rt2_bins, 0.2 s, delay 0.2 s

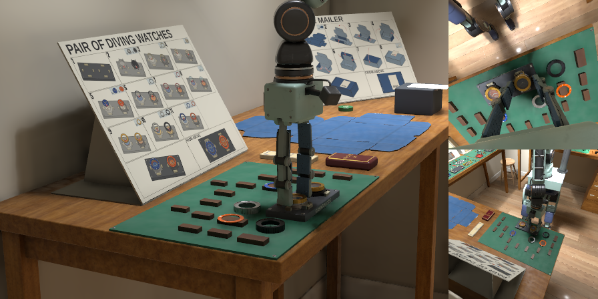R 463 68 44, -1 1 -100, 22 98 1, 51. Base. Camera 89 1231 399, 39 -89 -23, -92 -39 -2

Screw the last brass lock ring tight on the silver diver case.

0 129 128 128 127 128 128 218 128 128 128
